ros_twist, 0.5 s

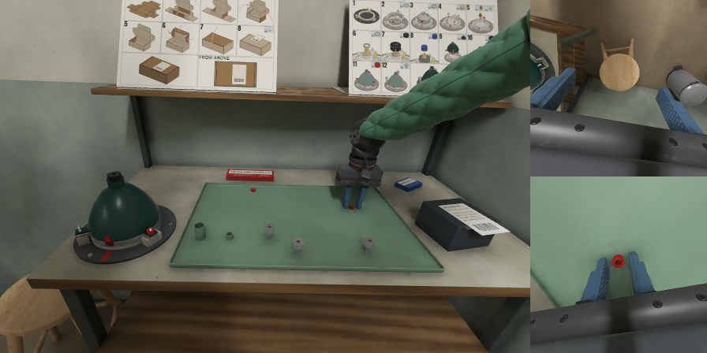R 864 -486 19, 0 1 -100, -1 100 1, 28. L 572 438 296, 0 0 -100, 0 100 0, 110. Base. Camera 256 -224 401, 90 -1 -44, 1 -100 3

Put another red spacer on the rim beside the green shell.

right_twist: {linear: {x: -0.001, y: 0.000, z: -0.002}, angular: {x: 0.00, y: 0.00, z: 0.00}}
right_gripper: {position: 0.000}
left_twist: {linear: {x: 0.000, y: 0.000, z: 0.000}, angular: {x: 0.00, y: 0.00, z: 0.00}}
left_gripper: {position: 0.110}
cmd_vel: {linear: {x: 0.000, y: 0.000}, angular: {z: 0.000}}
